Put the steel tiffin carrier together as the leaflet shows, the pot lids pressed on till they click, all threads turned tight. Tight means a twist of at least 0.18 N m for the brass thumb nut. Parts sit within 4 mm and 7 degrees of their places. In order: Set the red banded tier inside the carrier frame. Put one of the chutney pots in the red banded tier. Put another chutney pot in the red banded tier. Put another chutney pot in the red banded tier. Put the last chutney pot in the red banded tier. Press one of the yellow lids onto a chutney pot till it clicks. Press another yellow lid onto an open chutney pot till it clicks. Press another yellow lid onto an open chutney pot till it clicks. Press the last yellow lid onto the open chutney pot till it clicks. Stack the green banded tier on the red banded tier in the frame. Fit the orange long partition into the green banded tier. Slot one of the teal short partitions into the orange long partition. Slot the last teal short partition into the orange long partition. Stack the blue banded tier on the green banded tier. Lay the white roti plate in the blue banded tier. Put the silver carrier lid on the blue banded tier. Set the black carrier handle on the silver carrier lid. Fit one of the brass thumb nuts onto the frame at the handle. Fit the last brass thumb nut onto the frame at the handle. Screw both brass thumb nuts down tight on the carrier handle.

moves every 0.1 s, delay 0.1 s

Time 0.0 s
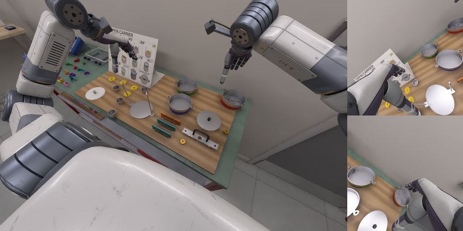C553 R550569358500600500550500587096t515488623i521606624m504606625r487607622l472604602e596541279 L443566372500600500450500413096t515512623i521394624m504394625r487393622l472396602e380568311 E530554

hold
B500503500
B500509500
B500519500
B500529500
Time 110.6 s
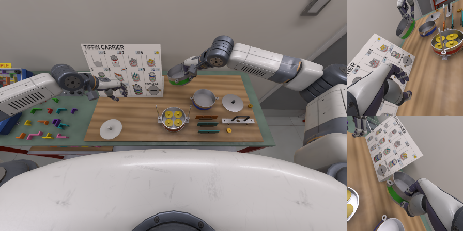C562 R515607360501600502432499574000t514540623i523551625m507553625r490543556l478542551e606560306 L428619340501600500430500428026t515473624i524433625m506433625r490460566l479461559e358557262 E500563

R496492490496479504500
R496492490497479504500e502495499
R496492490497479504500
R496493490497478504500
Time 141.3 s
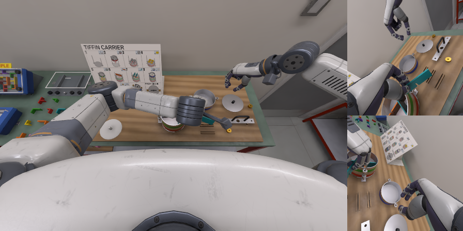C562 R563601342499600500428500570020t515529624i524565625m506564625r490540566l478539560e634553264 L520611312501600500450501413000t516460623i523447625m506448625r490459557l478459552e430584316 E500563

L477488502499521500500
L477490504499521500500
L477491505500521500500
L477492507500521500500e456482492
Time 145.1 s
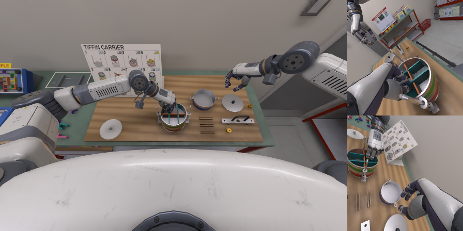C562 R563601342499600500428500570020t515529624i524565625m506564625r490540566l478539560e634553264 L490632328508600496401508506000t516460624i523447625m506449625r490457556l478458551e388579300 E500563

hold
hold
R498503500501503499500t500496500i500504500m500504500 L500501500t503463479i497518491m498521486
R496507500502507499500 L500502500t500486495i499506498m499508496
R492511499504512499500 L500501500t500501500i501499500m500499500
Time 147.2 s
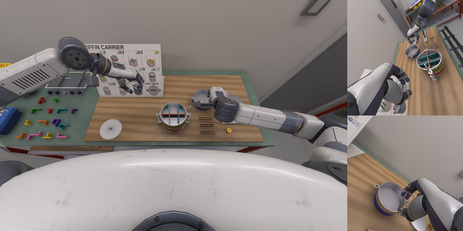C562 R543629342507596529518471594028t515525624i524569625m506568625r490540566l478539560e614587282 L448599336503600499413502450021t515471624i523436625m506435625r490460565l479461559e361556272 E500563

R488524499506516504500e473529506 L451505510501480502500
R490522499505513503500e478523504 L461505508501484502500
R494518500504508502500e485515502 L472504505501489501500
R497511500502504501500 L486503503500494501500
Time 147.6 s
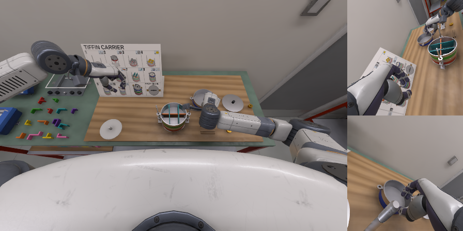C562 R539636341509594533536466587028t515525624i524569625m506568625r490540566l478539560e607596283 L431600339501600500427501432021t515471624i523436625m506435625r490460566l479461559e358553263 E500563

R500505500
L500500500
hold
hold
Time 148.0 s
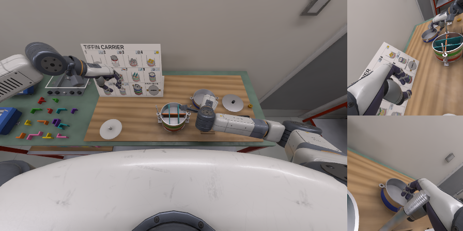C562 R538639341509593535539465585028t515525624i524569625m506568625r490540566l478539560e605598283 L428601340500600500430500428021t515471624i523436625m506435625r490460566l479461559e357552260 E500563

L500500500
R500501500t500506500i500496500m500496500
R500506500
R500512500t500506500i500496500m500496500
R500519500t500504500i500496500m500495500
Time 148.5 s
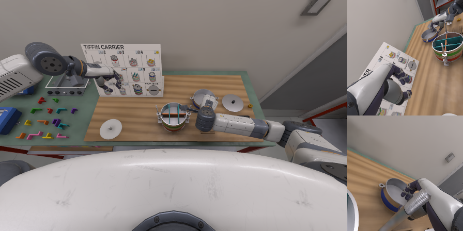C562 R539640341509593535539465585020t515530624i524565625m506564625r490540566l478539560e605598282 L428601340500600500430500428021t515471624i523436625m506435625r490460566l479461559e357552261 E500563

R500523499t500504500i500496500
R500522499t500504500i500495500m500495500
R499516500t500504500i500495500m500495500
R500509500t500505500i500495500m500495500
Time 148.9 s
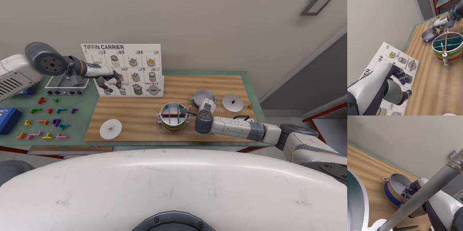C562 R539648341509593535539465585009t515535625i524560625m506559625r490540566l478539560e604601280 L428601340500600500430500428021t515471624i523436625m506435625r490460566l479461559e357552261 E500563

Rt500505500i500495500m500495500
Rt499500500i500495500m501500500
R500500500i500495500
Rt501512496i498496498m500493497
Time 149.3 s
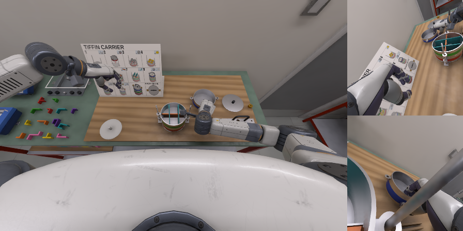C562 R539650341509593535539465585003t515538625i524554626m507557626r490540566l478539560e604601280 L428601340500600500430500428021t515471624i523436625m506435625r490460566l479461559e357552261 E500563

Rt504533484i496487493m498483491r500500497l501501498
Rt508547469i494479487m497476485
R500494500t510549465i494476486m499474483r500500497l501501497
R500483500t510547466m500474482r500500497e503493505
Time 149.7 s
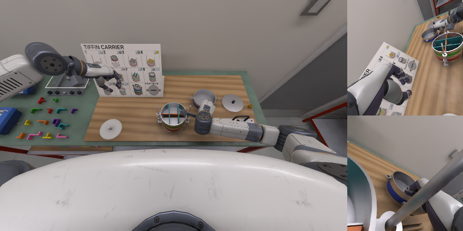C562 R538650341509593534539465585000t514542623i524553625m505555625r490540564l479540558e604601280 L428601340500600500430500428021t515471624i523436625m506435625r490460566l479461559e357552260 E500563

R499471500500497499500r500500497l501500498e506488508
R497462500498493497500r500500497l500500498e509483510
R494460500496488496500t509546467r500500497l500500498e511481510
R492462501495484496500e512478510
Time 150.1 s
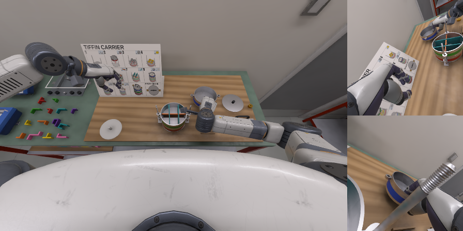C562 R538639341509594533533466588000t514543623i524553625m506555625r490540560l479540555e607595284 L428601340500600500430500428021t515471624i523436625m506435625r490460566l479461559e357552260 E500563

R491469500494481495500r500501497l500501498e513477509
R492474500494480495500
R491478500494479495500
R491480501494479496500r500501499l500501498
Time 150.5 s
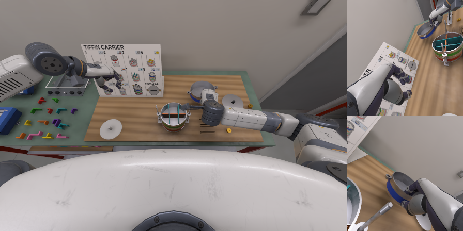C562 R535629341508596528512471595000t514543623i524553625m506555625r490541557l478541553e610589286 L428601340500600500430500428021t515471624i523436625m506435625r490460566l479461559e357552260 E500563

R491482500494479496500
R491484500495480497500
R491485500495479497500m498473482r500502499
R491486500494479498500e509477503
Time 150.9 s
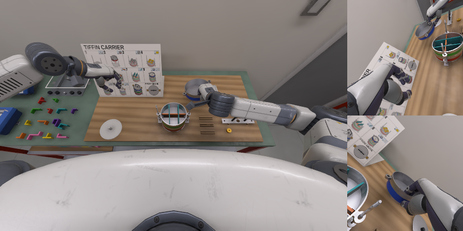C562 R531622341507597522483479596000t514543623i524553625m506555625r490542556l478542551e614581288 L428601340500600500430500428021t515471624i523436625m506435625r490460566l479461559e357552260 E500563

R491487500494479498500e509477504
R491488500494479498500
R491488500495479498500
R492488501495479499500
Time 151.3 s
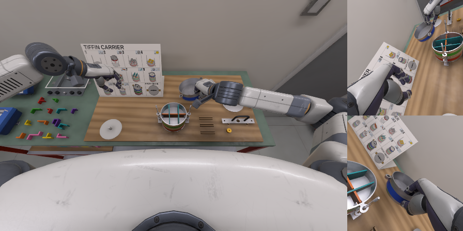C562 R528617340505599516456488589000t514543623i524553625m506555625r490543556l478542551e617572289 L428601340500600500430500428021t515471624i523436625m506435625r490460566l479461559e357552261 E500563

R491489500495479500500
R491490500495479500500
R491491500495479500500
R491491501495479500500
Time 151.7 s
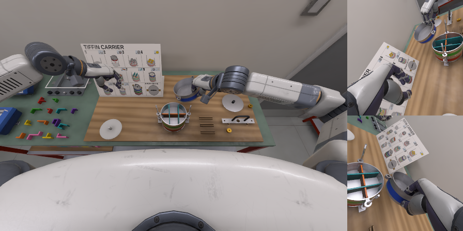C562 R524612340503600509430495571000t514543623i524553625m506555625r490543556l478542551e618565292 L428601340500600500430500428021t515471624i523436625m506435625r490460566l479461559e357552261 E500563

R491491501495479501500
R491491500495479501500
R491492500495479501500
R491492500496479501500
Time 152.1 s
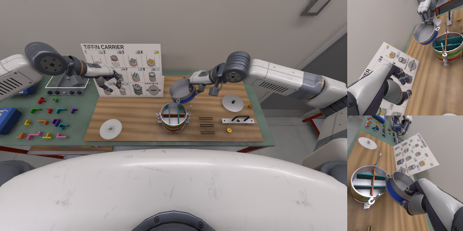C562 R520609340501600502413500550000t514543623i524553625m506555625r490543556l478542551e616562295 L428601340500600500430500428021t515471624i523436625m506435625r490460566l479461559e357552260 E500563

R491493500496479502500t509545468m497473481
R491493500496479502500e490497512
R491494500495478503500
R491494500495479503500
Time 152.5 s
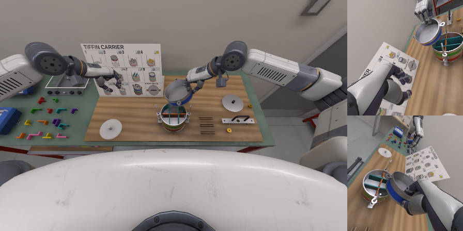C562 R517607340499600496403500523000t514543623i524553625m507555625r490543556l478542551e612561300 L428601340500600500430500428021t515471624i523436625m506435625r490460566l479461559e357552261 E500563

R491494500495479504500
R491494500496479504500
R491494500496478504500
R491495500496479504500
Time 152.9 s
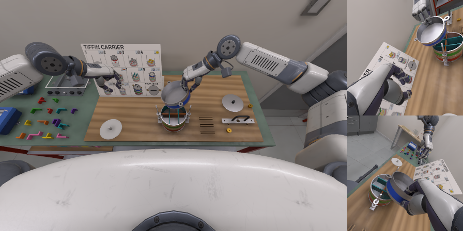C562 R514605340497599490400497499000t514542623i524553625m507555625r490543556l478542551e607563304 L428601340500600500430500428021t515471624i523436625m506435625r490460566l479461559e357552261 E500563

R491495500496479504500
R491496500496479505500
R491496500496479505500
R491496500496479505500e475503515
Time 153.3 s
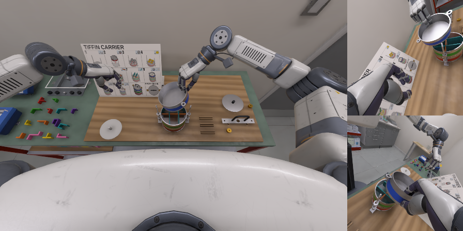C562 R510603340495599484405491471000t514542623i524553625m507555625r490543556l478542551e599565310 L428601340500600500430500428021t515471624i523436625m506435625r490460566l479461559e357552261 E500563

R491496500497479506500e475500515
R491496500497479506500t509545468m497473480
R491497500496480506500
R491497500496480506500
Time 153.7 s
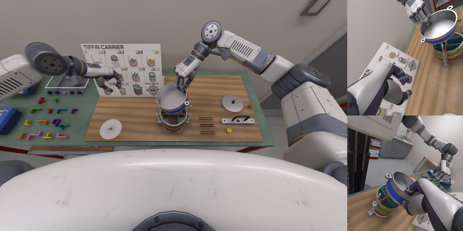C562 R507602339493597478418482446000t514542623i524553625m507555625r490543556l478542551e590566315 L428601340500600500430500428021t515471624i523436625m506435625r490460566l479461559e357552260 E500563

R491498500496480507500
R491499500497480507500
R491500500497480508500
R491501500497480508500
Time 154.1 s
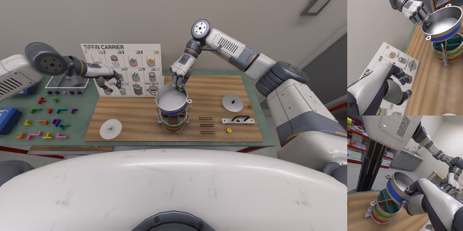C562 R503601339492595471439472426000t514542623i524553625m506555625r490543556l478542551e576568320 L428601340500600500430500428021t515471624i523436625m506435625r490460566l479461559e357552260 E500563

R492503500497482507500
R494505500498486505500
R496505500499492503500
hold
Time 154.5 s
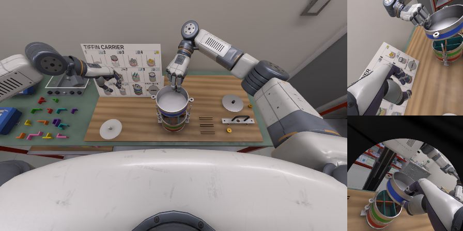C562 R500602339490594466458465416000t514542623i524553625m506555625r490543556l478542551e568569322 L428601340500600500430500428021t515471624i523436625m506435625r490460566l479461559e357552260 E500563

R500500500499499500500
hold
hold
R500506500499498500500e498494502
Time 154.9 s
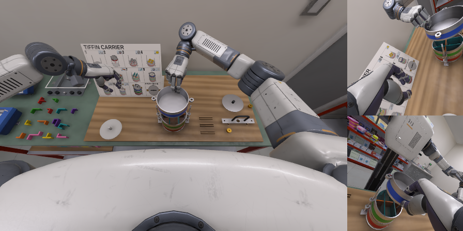C562 R500603339491593465462464415000t514542623i524553625m506555625r490543556l478542551e566570322 L428601340500600500430500428021t515471624i523436625m506435625r490460566l479461559e357552261 E500563

R501514500498496501500e494494503
R501522500497496501500e492500501
R500525500e492508499
R500523500499499500500e494509498
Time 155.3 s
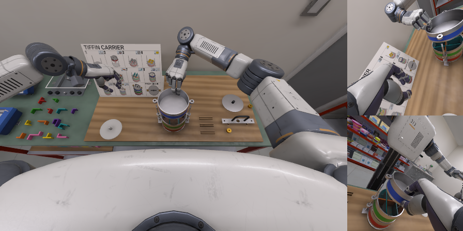C562 R500608339491593463465462414000t514542623i524553625m506555625r490543556l478542551e564569322 L428601340500600500430500428021t515471624i523436625m506435625r490460566l479461559e357552261 E500563

R500517500
R500512499
R500511500
R500510500m497472480
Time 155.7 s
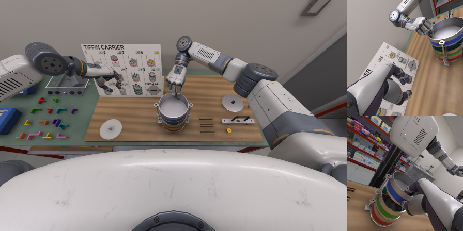C562 R500616339492592462466462414000t514542623i524553625m506555625r490543556l478542551e562572322 L428601340500600500430500428021t515471624i523436625m506435625r490460566l479461559e357552261 E500563

R500511500
R500511500
R500512500
R500511500
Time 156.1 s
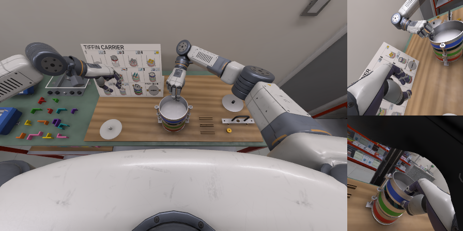C562 R500620339492592462466462414000t514542623i524553625m507555625r490543556l478542551e561574321 L428601340500600500430500428021t515471624i523436625m506435625r490460566l479461559e357552260 E500563

R500510500
R500506500
hold
hold
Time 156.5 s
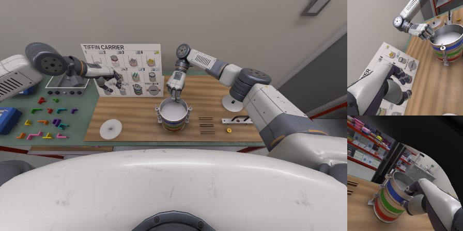C562 R500624339492592462466462414000t514542623i524553625m507555625r490543556l478542551e560575321 L428601340500600500430500428021t515471624i523436625m506435625r490460566l479461559e357552261 E500563

R500502499500500500500t507536479i495481490m498478485 L499502498500501500500t500505500i500494500m500495500
Rt502513495i498493497m499492496 L497504497500503500500
R500501500t500499500i500501500m500501500 L495508494500505500500
R500499500t500497500i501503500m501503500 L493510492500507500500
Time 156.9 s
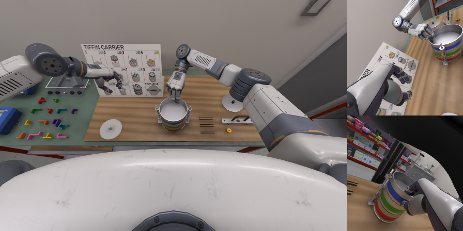C562 R500624339492592463466462414000t514542623i524554625m506556625r490543556l478542551e560575321 L427602339500600500428500430030t515475624i523431625m506431625r490460566l479461559e357552259 E500563

R500491500t500495500i500504500m500504500 L492514489500509500500
R501480500t500490501i500509500m500508500r500498504l500498504 L490516487500510500500
R501468500t501491501m500506500l500499503e509485504 L489517486500510500500
R502463500500501500500m500503500r500498507l501498506e511482505 L488518485500511500500
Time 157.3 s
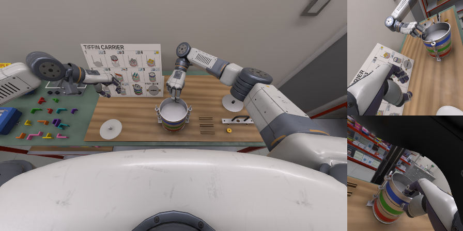C562 R500620339492592462466462414010t514536624i524559625m507561625r490542557l478541552e561574321 L424607335500600500422500438031t515476624i523430625m506430625r490460566l479461559e356551256 E500563

R507470500501503499500i500501500r500500504l501499504 L489518486500511500500
R513482500502506497500r500500504l500500503 L489518486500511500500
R525494501503510495500l500500502 L489518486500511500500
R533500501504514494500r500500502 L489519485500511500500
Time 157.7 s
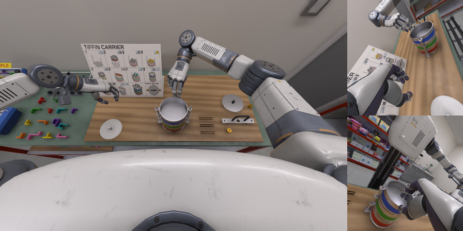C562 R503609339492593465460465415019t515530624i524564625m507564625r490541564l478540558e571568321 L419614329500600500413501451031t515476624i523430625m506430625r490460566l479461559e355550251 E500563

R540505501505517493500 L489519485500511500500
R542507501506518493500r500499501l501500501e551495481 L489519485499511501500
R542509501506519493500e550494478 L489519486499511501500
R542510501506519494500e548493476 L488520486500512500500
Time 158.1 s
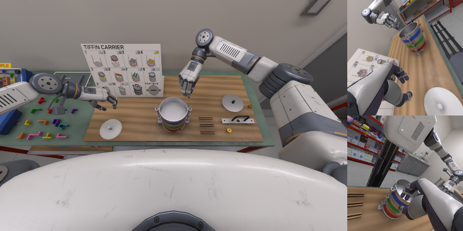C562 R518611340494596473440475424019t515530624i524564625m507564625r490540565l479539559e590567315 L415622323500600500406500465031t515476624i523430625m506430625r490460566l479461559e355550249 E500563

R541511501506519494500e544497473 L489520486500512500500
R541511501506518495500e541497471 L489520485500511500500
R542511501507519495500 L489521485500511500500
R543512501507519495500 L488522485500511500500
